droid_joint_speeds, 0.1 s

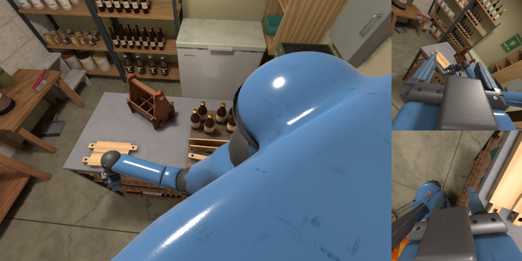R joints -29 16 79 13 -80 -42, 506 74 76, 12 33 -94, 94 -34 0, 51. L joints 80 -6 143 100 -109 -10, 313 341 444, 86 -50 -13, -36 -76 53, 94. Torso joints 826. Base. Camera 78 -53 878, 37 -39 -84, -72 -69 0

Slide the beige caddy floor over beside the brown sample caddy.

[0.00, 0.00, 0.00, 0.00, 0.00, 0.00, 0.46, -0.01, 0.00, 0.01, -0.01, 0.00, 0.00, 0.00, 0.000, 0.002, 0.103, -0.38]
